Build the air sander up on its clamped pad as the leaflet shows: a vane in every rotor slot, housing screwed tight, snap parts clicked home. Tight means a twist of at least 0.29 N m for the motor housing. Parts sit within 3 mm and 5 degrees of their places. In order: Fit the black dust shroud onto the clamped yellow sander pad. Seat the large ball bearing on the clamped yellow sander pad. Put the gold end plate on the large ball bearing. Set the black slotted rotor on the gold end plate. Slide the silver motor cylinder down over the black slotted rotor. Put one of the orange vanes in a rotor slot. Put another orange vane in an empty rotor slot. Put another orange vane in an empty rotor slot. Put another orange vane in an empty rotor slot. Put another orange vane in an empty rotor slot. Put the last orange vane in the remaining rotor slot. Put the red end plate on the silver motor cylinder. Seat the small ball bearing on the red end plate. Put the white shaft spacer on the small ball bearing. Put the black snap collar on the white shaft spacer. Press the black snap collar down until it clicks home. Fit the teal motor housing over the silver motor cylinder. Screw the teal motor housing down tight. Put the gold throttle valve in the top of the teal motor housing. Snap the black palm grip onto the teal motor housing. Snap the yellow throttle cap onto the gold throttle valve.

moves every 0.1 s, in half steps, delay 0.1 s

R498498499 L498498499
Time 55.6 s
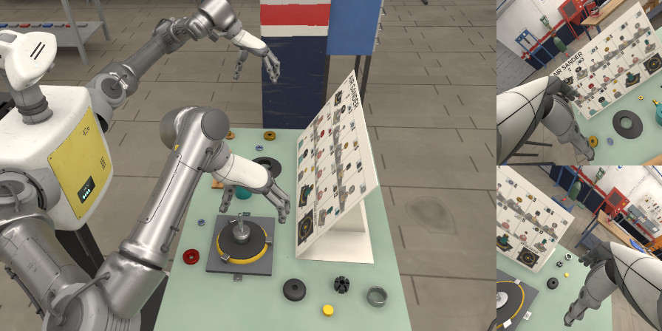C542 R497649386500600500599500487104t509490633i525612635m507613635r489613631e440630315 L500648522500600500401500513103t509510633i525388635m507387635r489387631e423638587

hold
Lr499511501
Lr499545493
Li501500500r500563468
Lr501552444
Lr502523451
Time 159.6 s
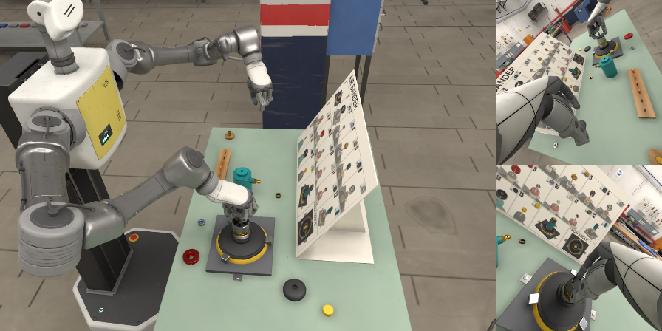C542 R488700424508600501599493487003t517537622i519564624m507548569r489546562e408631355 L502684537500600500458500591014t516471622i518428624m507453580r489457572e446673624

Rm500500504r500499506
Rm500500502r500499505
Rm500500502
Rm500500503r500499502
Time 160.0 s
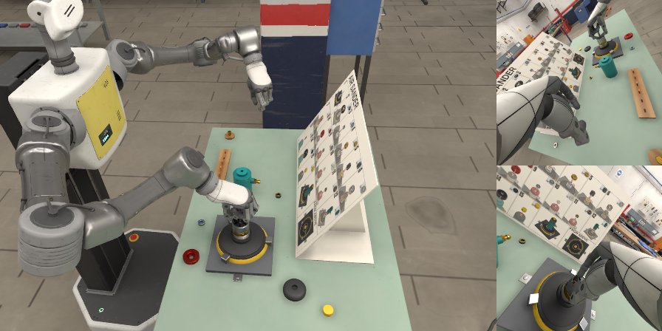C542 R488700424508600501599493487004t517536622i518565624m507547575r489544570e408631355 L502684537500600500458500591014t516471622i518428624m507453580r489457572e446673624

R498498500m500500503
R498498500m499500504 L498496500
R498490500m499500505e505484503 L498488500e501490498
R498474500m499500505e505468503 L498472500e501474498
R498458500e505460503 L498458500e501460498
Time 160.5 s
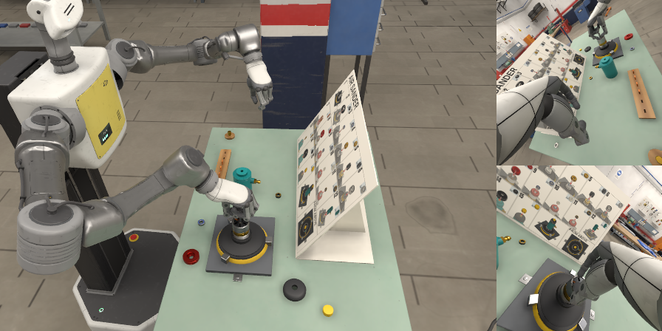C542 R488699424508600501599493487004t517536622i518566624m506547580r489543571e408629355 L502682537500600500458500591014t516471622i518428624m507453580r489457572e447672624

R496448501m500501500e502454501 L496450501e503454497
R498446500e502454501 L496448499e505452497
R498454499e502458501 L498454499e503458497
R498466499e505466503 L498466500e500466498
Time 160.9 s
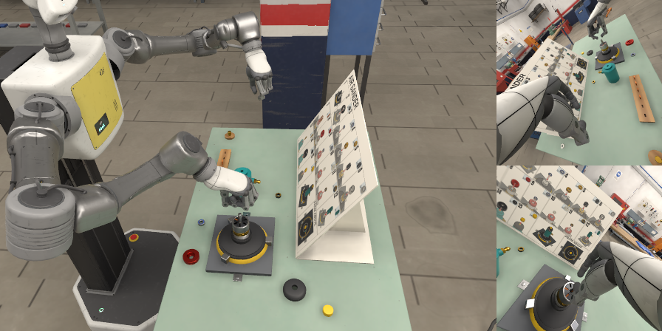C542 R487689425508600501599493487004t517536622i518566624m506547580r489543571e408620355 L501673537500600500458500591014t516471622i518428624m507453580r489457572e447662624

R498484500e507482502 L498484500e500482498
L498496500
hold
hold
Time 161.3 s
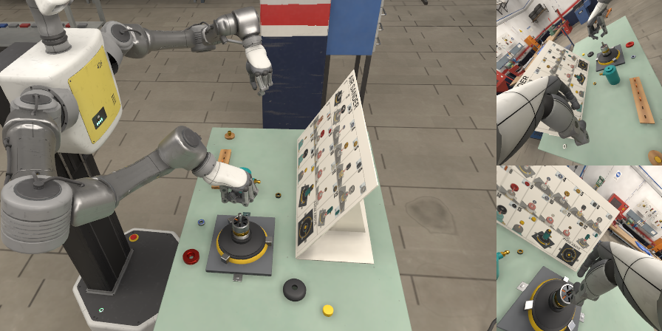C542 R488685424507600501599493487004t517536622i518566624m506547580r489543571e409615355 L502669537500600500458500591014t516471622i518428624m507453580r489457572e446657624

hold
R495480505
R495466514
R490466533
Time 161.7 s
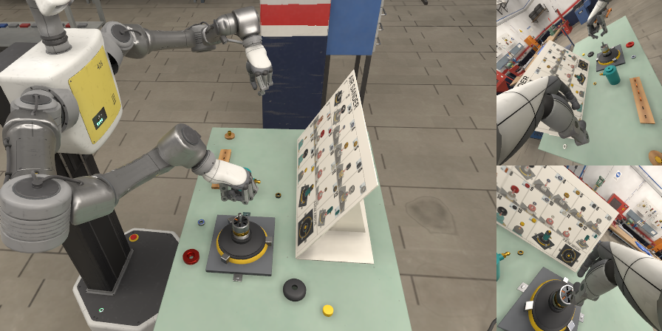C542 R487684425507600501599493487004t517536622i518566624m506547580r489543571e408614356 L502669537500600500458500591014t516471622i518428624m507453580r489457572e446657624

R486478557t500499500i500501499
R481496579499500502500
R477512597i500501500e584514549
R474524603499498502500t500499500
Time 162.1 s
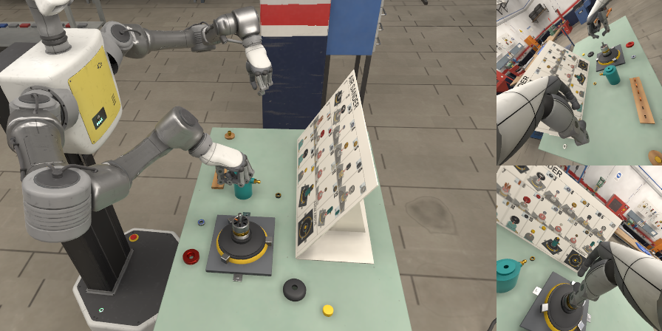C542 R484680439507600501599493487006t517535622i519567623m506547580r489543571e416614360 L502669537500600500458500591014t516471622i518428624m507453580r489457572e446657624

R473528604499498504500
R472534602
R473536599501498504500e581536585
R473536599e576532590
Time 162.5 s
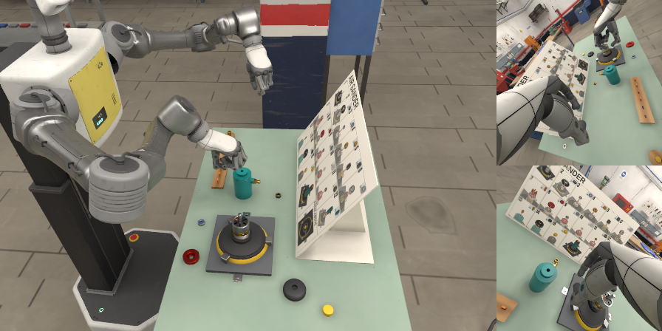C542 R479687461504600500599496488006t517535622i519567624m506547580r489543571e436620374 L502669537500600500458500591014t516471622i518428624m507453580r489457572e446657624

R473536599500498502500
R473538599499500504500
R475540599
R474542595500498502500e544540600
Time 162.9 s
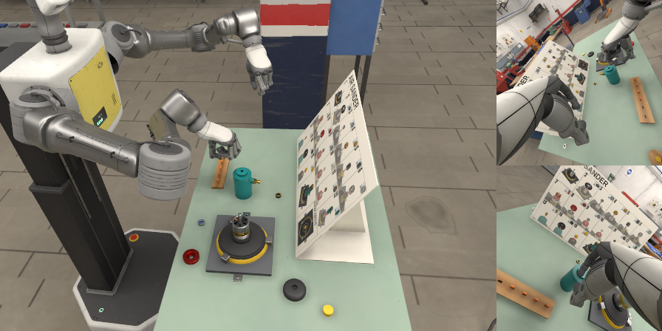C542 R474694480502600500599498488007t517535622i519567624m506547580r489543571e451629395 L502669537500600500458500591014t516471622i518428624m507453580r489457572e446657624

R473546591500498502500
R479546580500498502500
R483546562
R487540538
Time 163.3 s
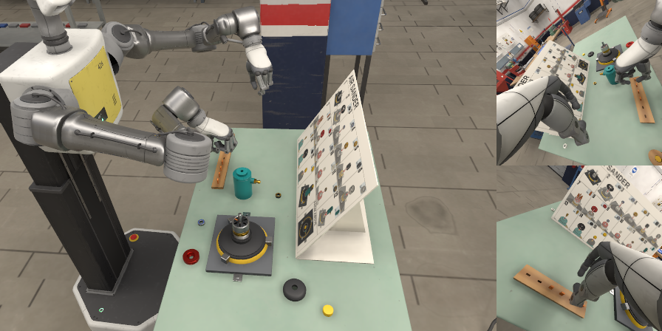C542 R470706502500600499599500489007t517535622i519567624m506547580r489543571e459638417 L502669537500600500458500591014t516471622i518428624m507453580r489457572e447657624

R492530518
R495516505
hold
hold
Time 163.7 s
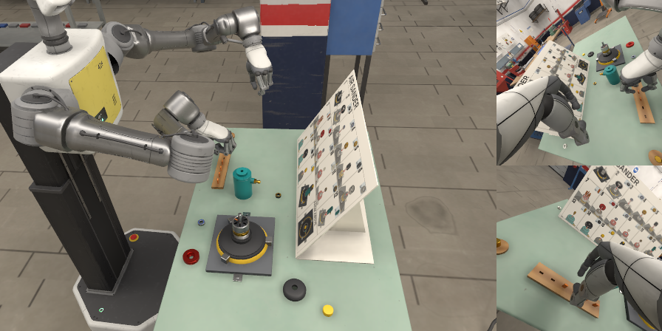C542 R468711506500600500599500489007t517535622i519567624m506547580r489543571e460644423 L502669537500600500458500591014t516471622i518428624m507453580r489457572e447657624

hold
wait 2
R497498497
hold
hold
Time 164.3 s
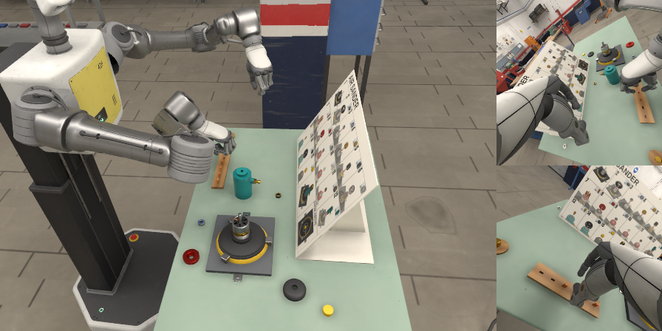C542 R468711506500600500599500489007t517535622i519567624m506547580r489543571e460645423 L502669537500600500458500591014t516471622i518428624m507453580r489457572e447657624

hold
R498516500e499504504
R497534505e498516509
R498540507e496524509
R497538505
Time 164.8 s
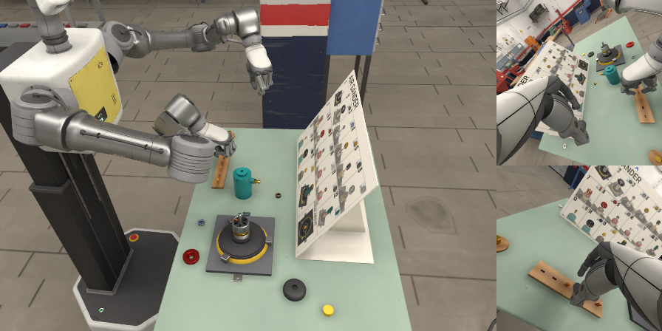C542 R468714506500600500599500489007t517535622i519567624m506547580r489543571e460646424 L502669537500600500458500591014t516471622i518428624m507453580r489457572e446657624

R499530502
R496526501
R498512499
R498502499
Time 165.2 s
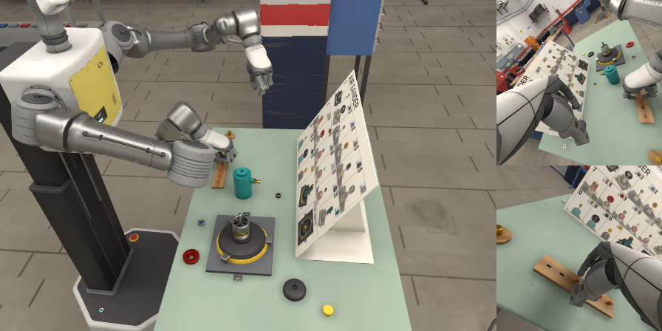C542 R468722507500600500599500489007t517535622i519567624m506547580r489543571e459651425 L502669537500600500458500591014t516471622i518428624m507453580r489457572e446657624

hold
Rt500501500i500498500
Rt501505500i501495500
hold
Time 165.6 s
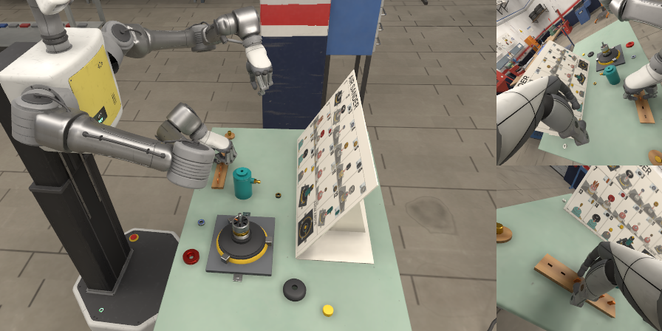C542 R468723507500600500599500490006t517535622i519566624m506547580r489543571e459652425 L502669537500600500458500591014t516471622i518428624m507453580r489457572e446657624

Rt501505500i500495500
Rt501505500i500495500
Rt501505500i500495500
Rt501505500i501494499
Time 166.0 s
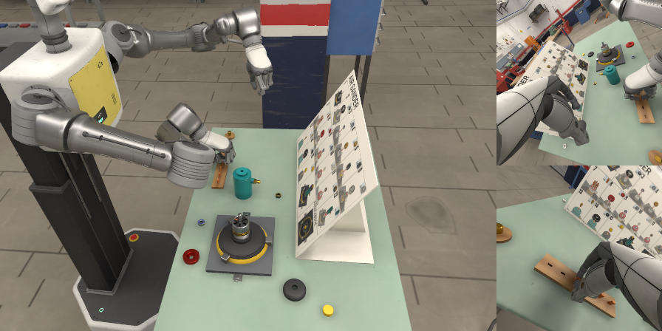C542 R468723507500600500599500489000t518542622i519560624m506547580r489543571e459652425 L502669537500600500458500591014t516471622i518428624m507453580r489457572e446657624

Rt500501500i500498499
Rt500503498i501496497m500500498r500500499
Rt500506497i501493496m500500496r500500497
Rt500507497i501492496
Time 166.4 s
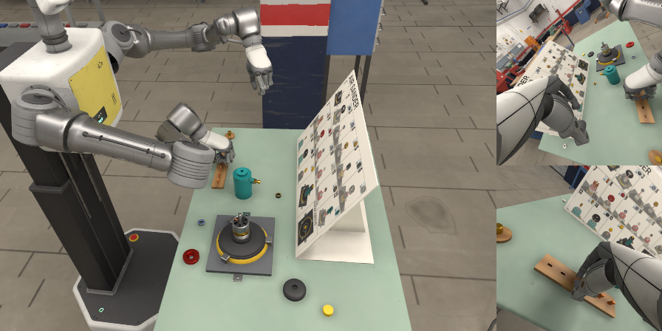C542 R468723507500600500599500489000t518543622i520559624m506548579r489543570e459652425 L502669537500600500458500591014t516471622i518428624m507453580r489457572e446657624

Rt500507497m500500497r500500497
Rt500507498m500500497r500500497
Rt500507498m500500497r500500497
Rt500507498m500500497r500500497
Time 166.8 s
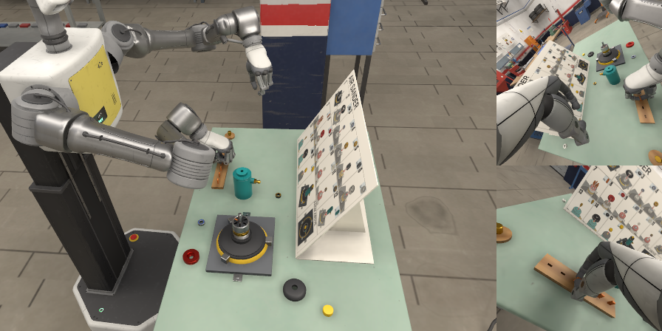C542 R468723507500600500599500489000t518543622i519558623m507548575r489543567e459652425 L502669537500600500458500591014t516471622i518428624m507453580r489457572e446657624

Rt500507497m500500497r500501497
R498492499
R498482499t500507497m500500497r500501497
R499470496
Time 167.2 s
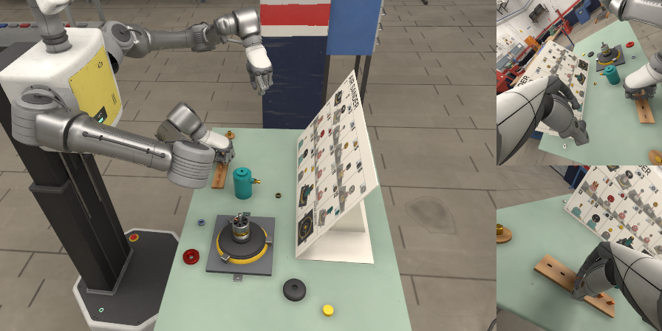C542 R468722507500600500599500489000t518543622i519558624m507548572r489544563e459651425 L502669537500600500458500591014t516471622i518428624m507453580r489457572e446657624

R499458494t500507497m500501497r500501498e507470494
R502440483500508500500e507460488
R506426467500516500500e504456476
R513422445500524498500t500507498r500501500e500448461
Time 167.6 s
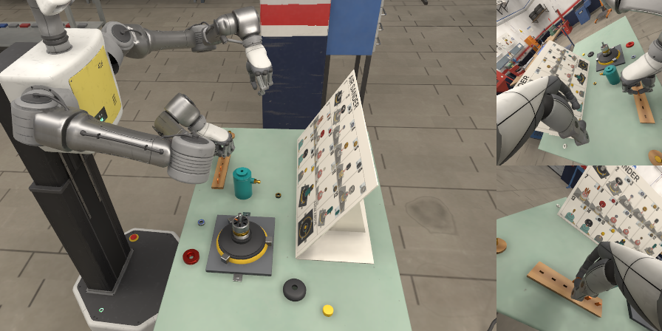C542 R469712505500600500599500485000t519543622i519558624m507549568r489545560e460646423 L502669537500600500458500591014t516471622i518428624m507453580r489457572e447657624

R516428426500530498500e498424453
R519440413498536499500e494422450
R522450408498538499500e489420447
R524462407498538499500t500507497e483434449
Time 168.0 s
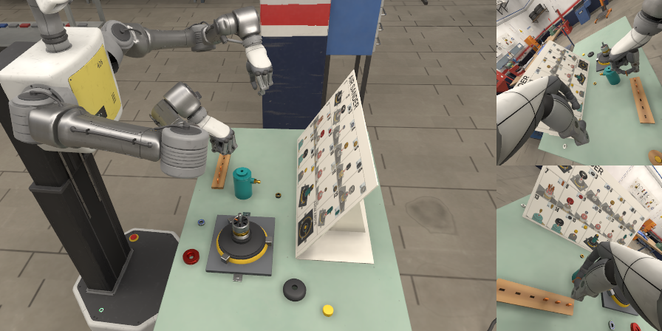C542 R473697489502600500593498463000t518543622i519558624m507549568r489546560e459632414 L502669537500600500458500591014t516471622i518428624m507453580r489457572e446657624

R524470407498540499500e479454450
R524472407497540497500e478442454
R520478408497540497500e477450456
R520478408496540499500e475468457
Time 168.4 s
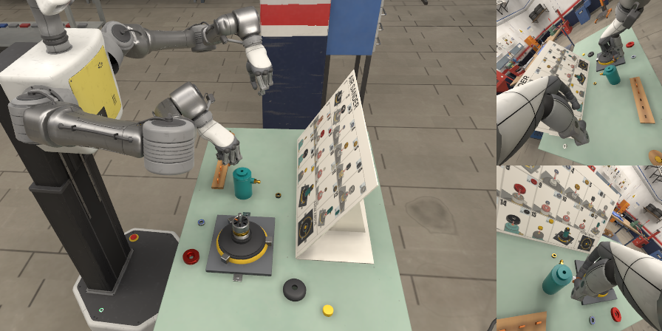C542 R479691469504600499579496438000t519543622i519558624m507549568r489546560e455619402 L502669537500600500458500591014t516471622i518428624m507453580r489457572e446657624

R522478406496540499500e472482453
R525478401496540499500e470466454
R526480399498538499500e467452459
R527482394497536497500e465464457
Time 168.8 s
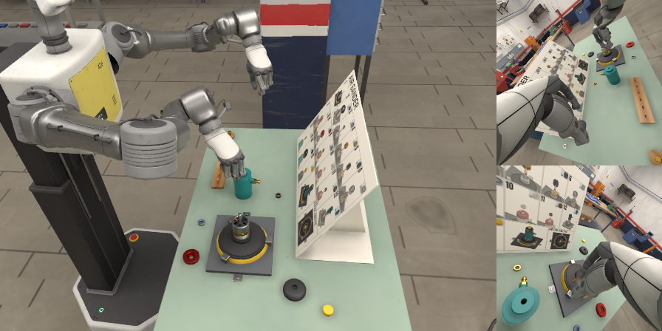C542 R483688452503600496560495420000t519543622i519558624m507549568r489546560e448612392 L502669537500600500458500591014t516471622i518428624m507453580r489457572e446657624

R524486397497532497500
R522494408498526499500
R518508425498520500500
R510522450
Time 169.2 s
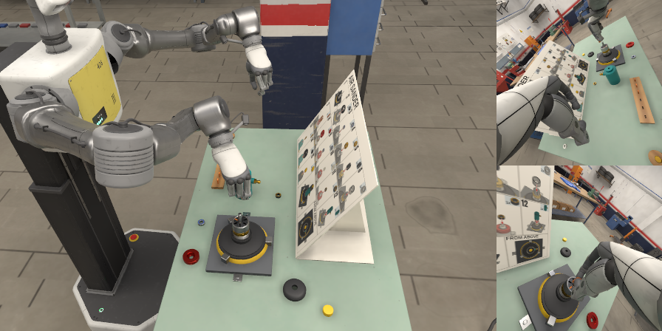C542 R489685430504600494540493408000t519543622i519558624m507549568r489546560e440607382 L502669537500600500458500591014t516471622i518428624m507453580r489457572e446657624

R504532474498504499500
R499534490
R500528498
R498516500t500507497
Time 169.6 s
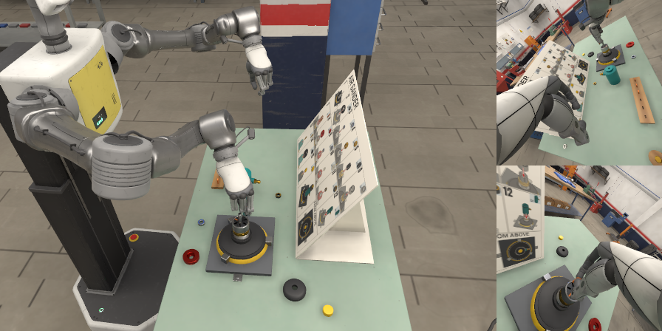C542 R491692423503600493535492407000t519543622i519558624m507549568r489546560e439611379 L502669537500600500458500591014t516471622i518428624m507453580r489457572e446657624

Rt500507497
R496500501t500507497e503496505
Rt500507497
Rt500507497i501494497
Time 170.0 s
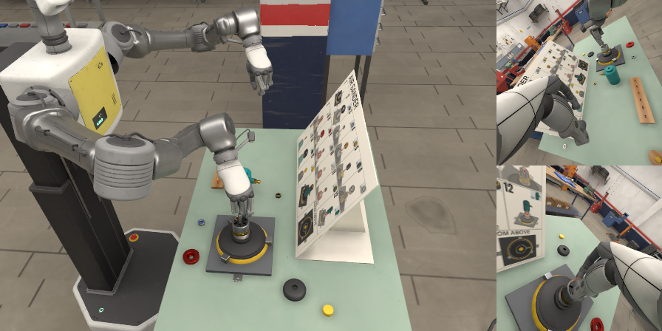C542 R491694423503600493535492407000t519543622i519558624m507549568r489546560e439612379 L502669537500600500458500591014t516471622i518428624m507453580r489457572e446657624

Rt500507497
Rt500507497
Rt500507497
R493500498499498502500t500507497
R493504498t500507497
R495508497499498502500t500507497
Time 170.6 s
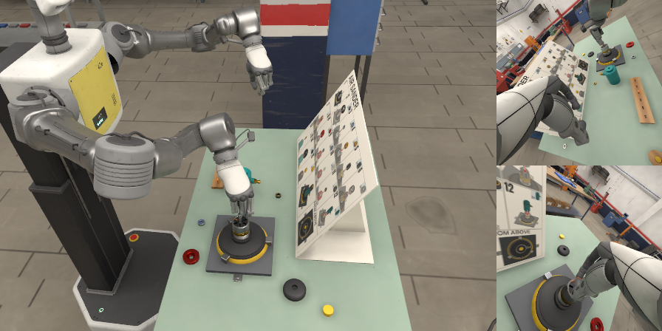C542 R490694423503600493535492407000t519544622i519558624m507549568r489546560e439612380 L502669537500600500458500591014t516471622i518428624m507453580r489457572e446657624

R496510499t500507498
R498510499t500507498
R498510499t500507497
R498510499t500507497
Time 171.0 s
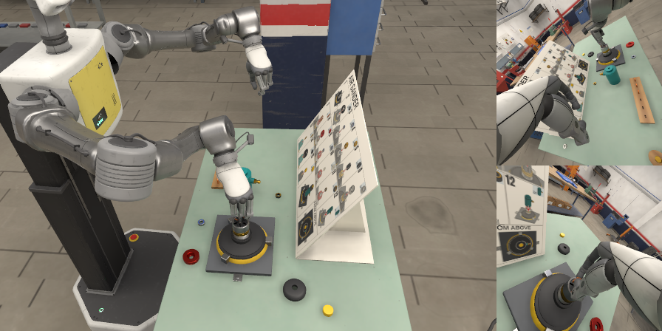C542 R490696423501600492536492407000t519543622i519558624m507549568r489546560e440613380 L502669537500600500458500591014t516471622i518428624m507453580r489457572e446657624

R498510500t500507497
R498510500t500507497
R498510499t500507497
R498510499t500507497
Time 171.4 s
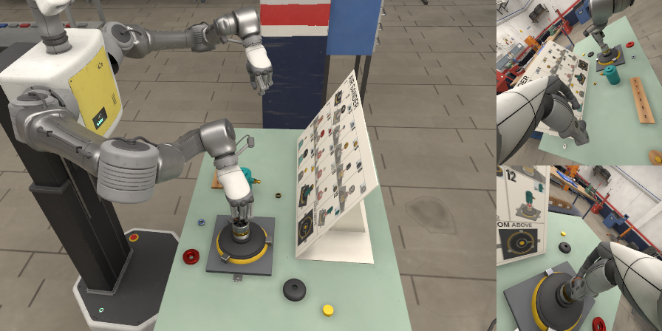C542 R490699423502600492536492407000t519544622i519558624m507549568r489546560e440615380 L502669537500600500458500591014t516471622i518428624m507453580r489457572e446657624

Rt500507497
Rt500507497
Rt500507497
Rt500507497
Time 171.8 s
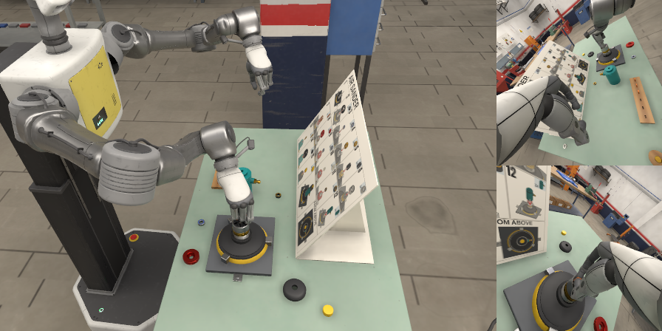C542 R490700423502600492536492407000t519543622i519558624m507549568r489546560e440616380 L502669537500600500458500591014t516471622i518428624m507453580r489457572e446657624

Rt500506498
R498500499t500503499i501498499
Rt500499500i500501500
hold
Rt500499500
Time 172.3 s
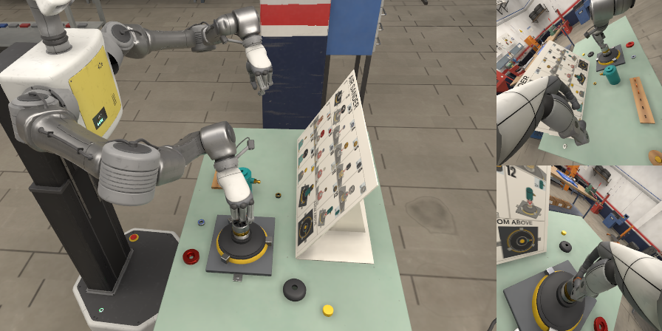C542 R490700423502600492536492407000t518542622i519560624m507549568r489546560e440616380 L502669537500600500458500591014t516471622i518428624m507453580r489457572e446657624

R498496499t500499500i500501500
R498494499t500498500i500502500
R496482501t499495500i499506500m500500502r500499502
R496466501i499504500m500499506r500499505
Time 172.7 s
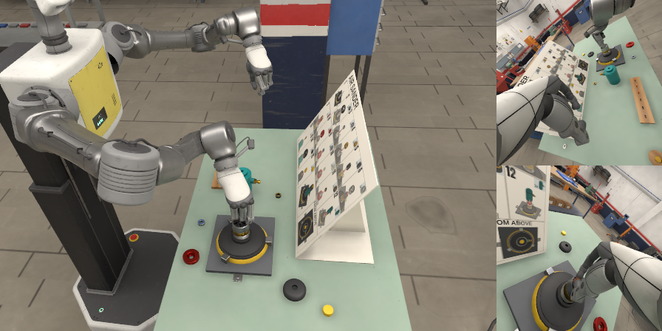C542 R490700423502600492536492407000t518541622i519561624m507549568r489546561e440616380 L502669537500600500458500591014t516471622i518428624m507453580r489457572e446657624

R497452503m500500506r500497507
R496444507m500500505r500498507e497464505
R489452523500494500500t500498500i500502499m500501504r500499505
R484466543500488500500m500500502r500500503
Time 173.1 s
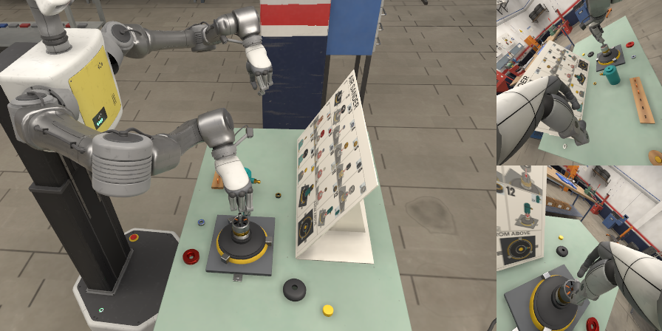C542 R489689424502600492537492407004t517537622i518565624m507548575r489543569e439610380 L502669537500600500458500591014t516471622i518428624m507453580r489457572e446657624

R478484567500480502500i500501500m500500502
R474498585502472501500t500499500m500500502r500500501
R471510588502466501500m500500502e531506540
R472514583502464501500m500500502
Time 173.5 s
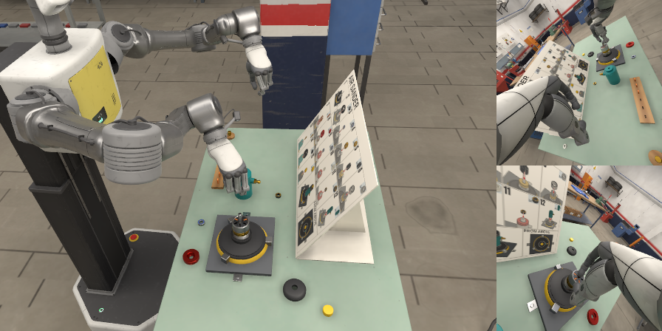C542 R485687440503600493552493415006t517535622i518567624m507548577r489543571e443608385 L502669537500600500458500591014t516471622i518428624m507453580r489457572e446657624

R474518577504462501500
R474520570505464503500m500499501
R476522568505464503500m500499501
R476520568504464501500m500499501e520516532
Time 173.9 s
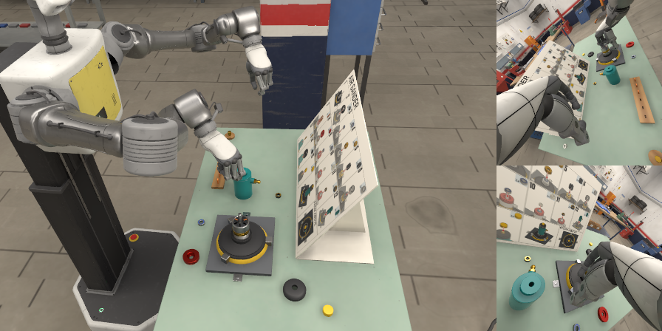C542 R480691457503600496574495433006t517535622i518567624m507547579r489543571e449611393 L502669537500600500458500591014t516471622i518428624m507453580r489457572e446657624

R476520568502464501500e521514536
R476522570502462501500e520520532
R476524570505464503500e518524532
R474526570503464503500e519524536
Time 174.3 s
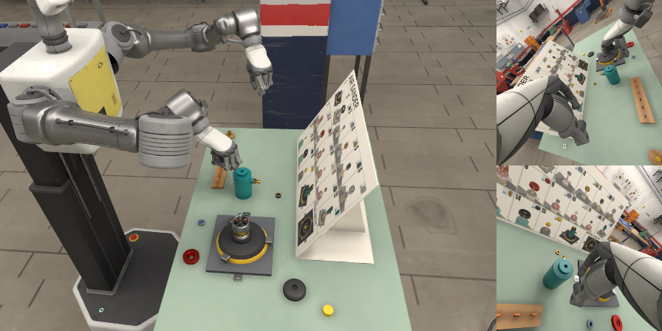C542 R476695470503600497588496452006t517535622i518567624m507547580r489543571e454615401 L502669537500600500458500591014t516471622i518428624m507453580r489457572e446657624

R474530577502464501500e522528546
R473536581502464501500e521536552
R475540574503470503500e519536549
R479542563502476501500e516536546
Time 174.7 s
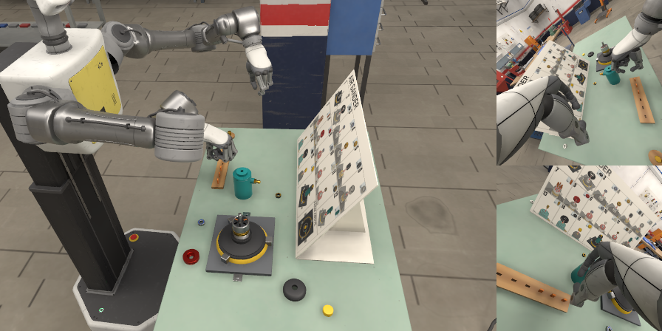C542 R470703489501600498598499480006t517535622i518567624m507547580r489543571e459620412 L502669537500600500458500591014t516471622i518428624m507453580r489457572e446657624

R486536541502486501500
R491532521502494501500
R496518507
hold
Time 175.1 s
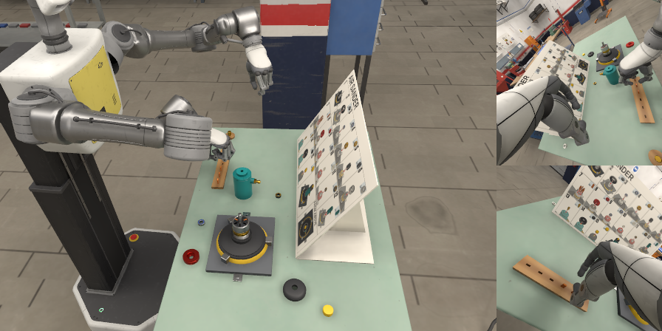C542 R468710497500600499599500489006t517535622i518567624m507547580r489543571e461627420 L502669537500600500458500591014t516471622i518428624m507453580r489457572e446657624

hold
hold
R498516500
R497534505
R498542507501500498500
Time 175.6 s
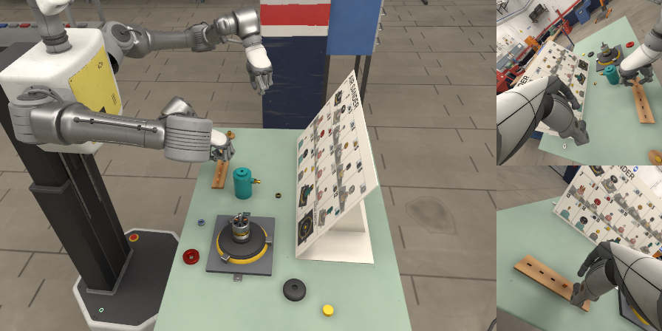C542 R467713498500600500599500489006t517535622i518567624m507547580r489543571e461629420 L502669537500600500458500591014t516471622i518428624m507453580r489457572e446657624

R497538505e501526510
R499532502e500520508
R496524501
R496514501
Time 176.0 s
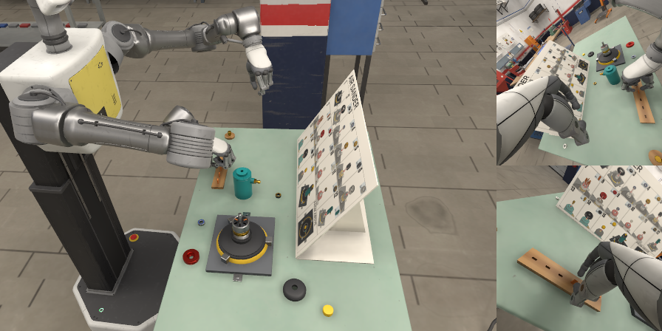C542 R468721499501600500599500489006t517535622i518567624m507547580r489543571e461636423 L502669537500600500458500591014t516471622i518428624m507453580r489457572e446657624

hold
hold
Rt500501500i500498500
Rt501504500i501495500
hold
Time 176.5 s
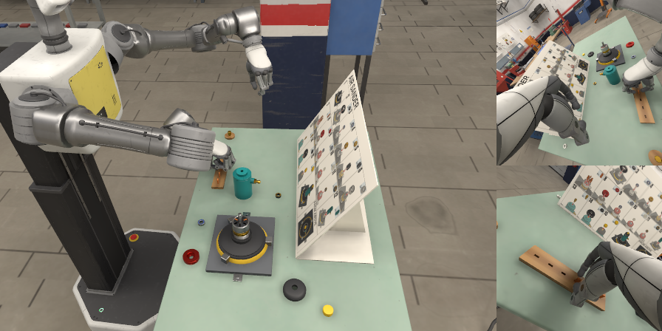C542 R467723500501600500599499489006t517535622i518567624m507547580r489543571e461637423 L502669537500600500458500591014t516471622i518428624m507453580r489457572e446657624

Rt501504500i501495500
Rt501504500i500495500
Rt501504500i500495500
Rt501504500i500495499
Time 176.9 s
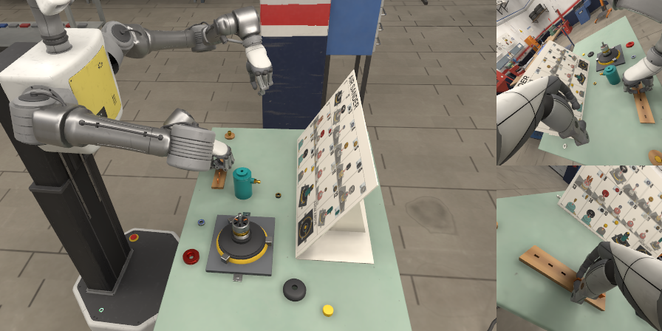C542 R467723500501600500599499489000t518540622i520560624m507547580r489543571e461637423 L502669537500600500458500591014t516471622i518428624m507453580r489457572e446657624

Rt499500500i500499499
Rt500502499i501496498r500500499
Rt500506498i501494497m500500497r500500497
Rt500508497i501492496
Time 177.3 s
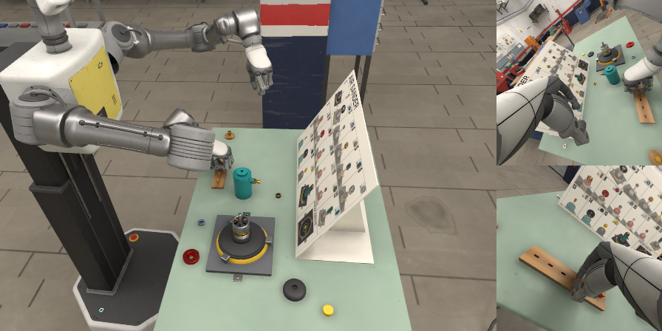C542 R467723500501600500599499489000t518541622i519558624m507547580r489543571e461637423 L502669537500600500458500591014t516471622i518428624m507453580r489457572e446657624

Rt500507497m500500496r500500497
Rt500507497m500500497r500500497
Rt500507498m500500497r500500497
Rt500507498m500500497r500500497
